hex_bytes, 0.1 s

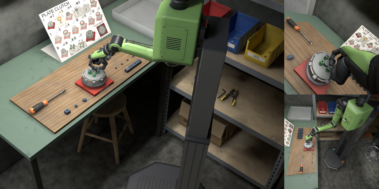R -183 1354 1615, 0 100 0, -90 0 44, 0, tips 12 37 107, 25 53 109, 6 43 70, -10 42 62. Base. Camera 2317, 3 69 73, 100 -4 0

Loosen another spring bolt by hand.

800800800800800800FFF80080080080B81180A800800800800800800800800800
